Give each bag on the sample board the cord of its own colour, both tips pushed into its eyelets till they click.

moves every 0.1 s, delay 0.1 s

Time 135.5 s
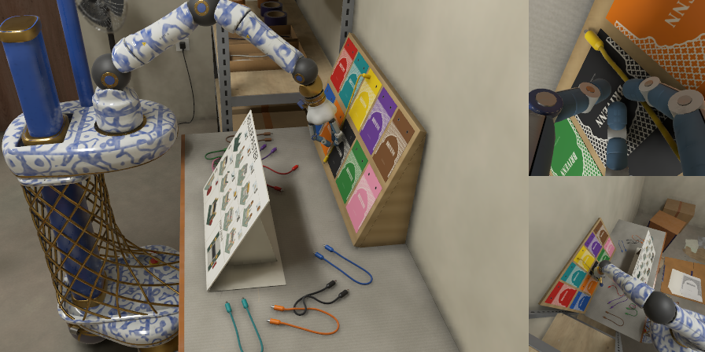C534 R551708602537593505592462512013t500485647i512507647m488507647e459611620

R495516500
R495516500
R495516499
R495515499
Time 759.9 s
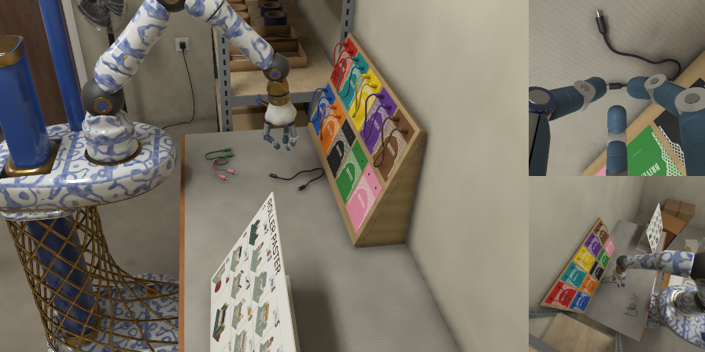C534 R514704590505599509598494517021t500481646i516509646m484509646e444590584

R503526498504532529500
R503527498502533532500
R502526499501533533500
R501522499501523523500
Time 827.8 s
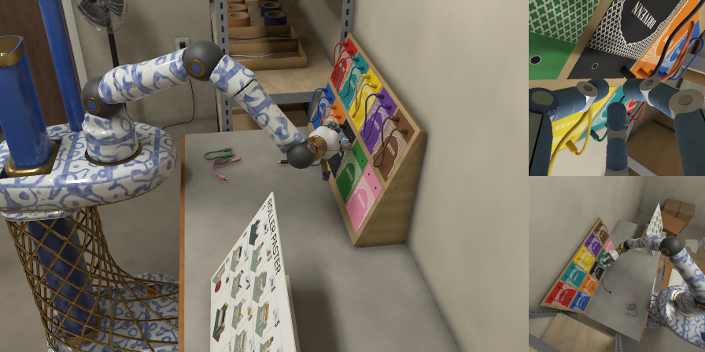C534 R550691582548529583418481554018t500483647i514508647m486508647e464620548

R462491507501515514500
R466495513500524521500
R471497514498530525500
R472498515496528524500
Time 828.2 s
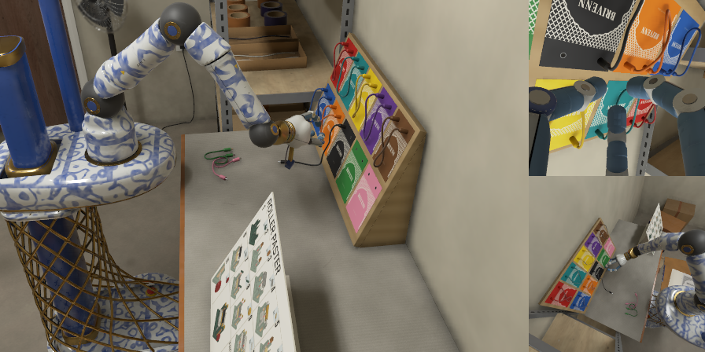C534 R535688585562542567444464574022t500481647i516509647m484510647e452600554

R472499515495524520500
R473499514495522518500
R474499514494521516500
R475499514494521515500
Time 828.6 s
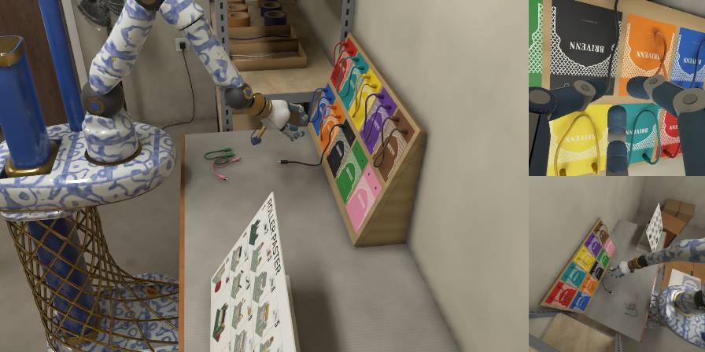C534 R523688590566564539486459590022t500481647i516509647m483510647e435584567

R477501515495521515500
R482505516496520515500
R489509517497521516500
R497513518497522517500
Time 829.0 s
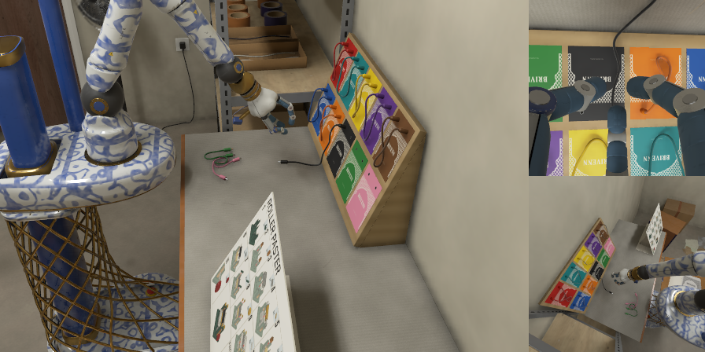C534 R514690596558580515523466591022t500481647i516509647m483510647e425578576

R502517519498523517500
R506519519500524517500
R509520519501526517500
R510521519501527518500
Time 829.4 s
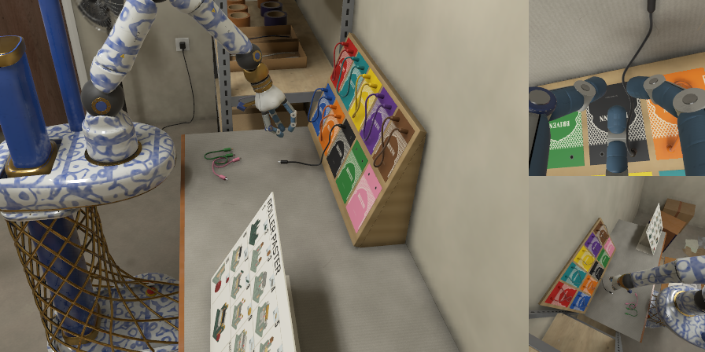C534 R514698603537593496562479576022t500481647i516509647m483510647e434583582

R509522518502527518500
R509522517503527518500
R509522517503528519500
R509523515503530522500
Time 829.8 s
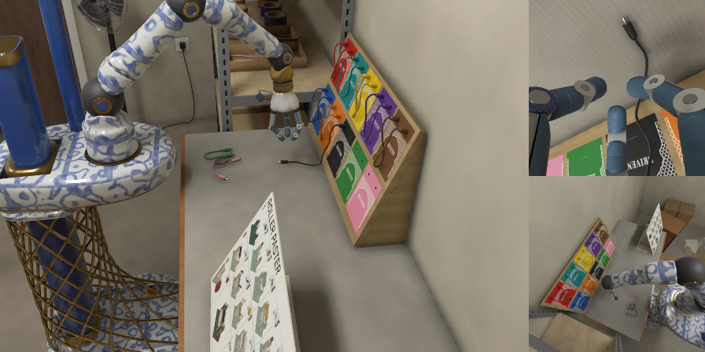C534 R517708611505599490591499542022t500481647i516509647m483510647e451598588

R508523512504530524500
R505520506503522517500
R502516501501511508500
R500509499
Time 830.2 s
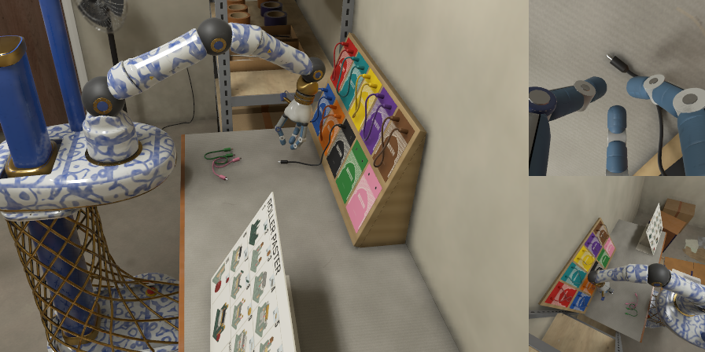C534 R519717616473596498596527506022t500481647i516509647m483510647e467621590

hold
hold
R500499500
R500501500500500501500
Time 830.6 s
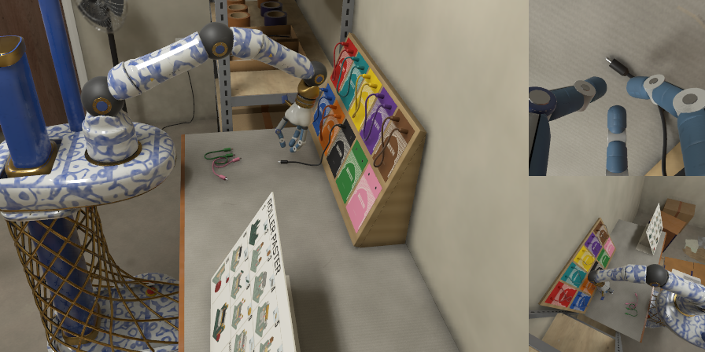C534 R519719616473596498596527505022t500481647i516509647m483510647e468623590

R497512500501502507500
R494523500501503512500
R494526501500503513500
R494524501500502511500
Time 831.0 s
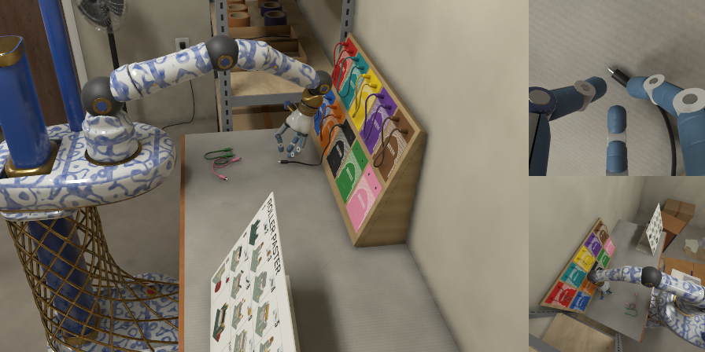C534 R517725616461592500592539502022t500481647i516509647m483510647e471632590

R495519500500501507500
R497514500
R498507500
Ri501501500
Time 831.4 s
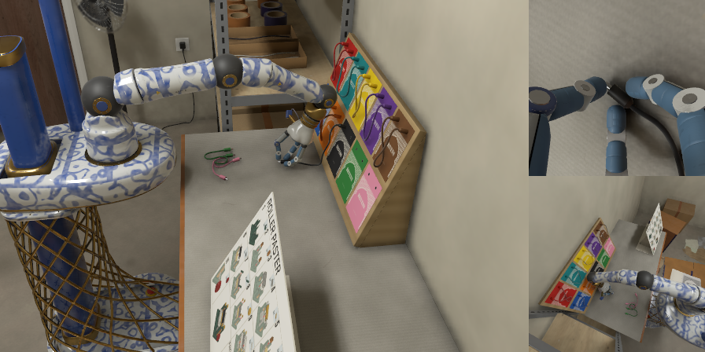C534 R515732616453588500588547501020t500481647i515508646m484508646e474646592

hold
hold
Rt500496500i489495499m511495499
hold
Ri491496500m508496500
